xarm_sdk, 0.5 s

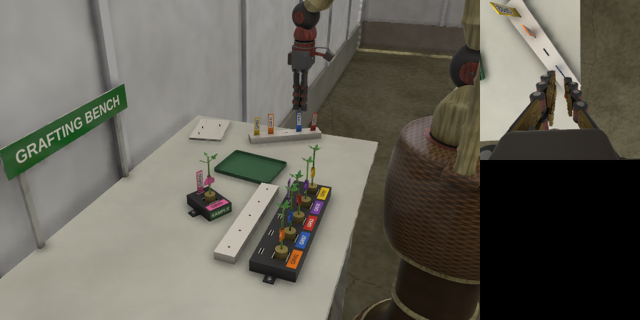R 523 15 122, 0 0 -100, 27 -96 0, 14. Base. Camera -208 1210 669, 56 -68 -48, -77 -63 -1
arm.set_servo_cartesian([522.5, 15.4, 121.6, 179.9, 0.0, 15.8])
arm.set_gripper_position(90)
base.move(0.0, 0.0, 0.0)

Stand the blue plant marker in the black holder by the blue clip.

arm.set_servo_cartesian([523.5, 18.6, 119.2, 180.0, -0.2, 47.9])
